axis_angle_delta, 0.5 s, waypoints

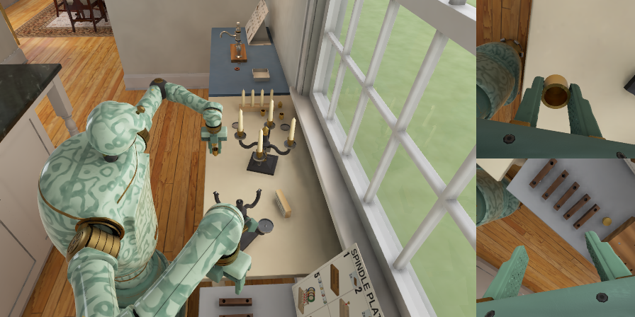R 414 -341 338, 0 0 -100, 83 -56 0, 69. L 382 380 110, 0 0 -100, 100 -3 0, 29. Base. Camera 426 -672 1023, 4 74 -68, 100 -5 0

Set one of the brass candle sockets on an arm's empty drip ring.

right position: 0.0 0.0 0.0
left position: 0.0 -6.1 9.9; rotation: 0.01 0.00 1.00 28.9; gripper: 0.0
base: 0.0 0.0 0.0
